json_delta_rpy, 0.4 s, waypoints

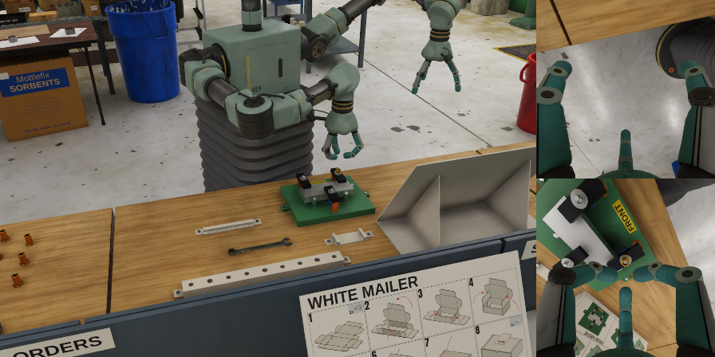R 417 43 122, 0 0 -100, -11 99 0, 23, tips 0 -20 133, 17 9 133, -17 10 133. L 375 477 234, 0 0 -100, 0 -100 0, 142, tips 0 82 147, 71 -41 147, -71 -41 147. Base. Camera 1321 -791 788, -72 46 -52, 56 83 -3

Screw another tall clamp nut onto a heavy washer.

{"right": {"position": {"x": 0.0, "y": -0.3, "z": -0.1}, "thumb": {"thumb_x": 0.0, "thumb_y": 0.1, "thumb_z": 0.0}, "index": {"index_x": 0.2, "index_y": -0.5, "index_z": -0.1}, "middle": {"middle_x": -0.2, "middle_y": 0.0, "middle_z": -0.1}}, "left": {"position": {"x": 0.3, "y": -0.3, "z": 0.2}, "rotation": {"roll": 0.1, "pitch": 0.0, "yaw": 0.0}}, "base": {"forward": 0.1, "left": 0.0, "turn_left": 1.4}}
